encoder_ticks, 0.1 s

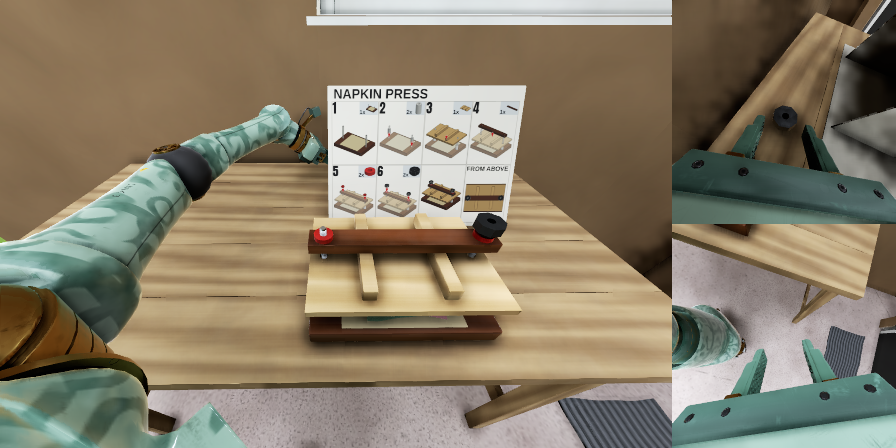R joints 144 101 -83 141 155 -117 20, 363 -341 148, 34 25 -91, 87 -45 20, 50. L joints 102 48 -79 41 146 -68 -42, 773 415 40, 61 -52 -61, -64 -77 1, 53. Torso joints 141. Base. Head 34 41. Camera 233 48 358, 62 43 -66, 57 -82 0
3687,3200,1102,3648,3813,712,2277,50,3206,2598,1149,2517,3705,1278,1565,53,141,0,0,2048,2440,2517

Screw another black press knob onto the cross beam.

3687,3200,1102,3648,3813,711,2278,50,3203,2590,1152,2510,3702,1281,1563,53,141,0,0,2048,2438,2518
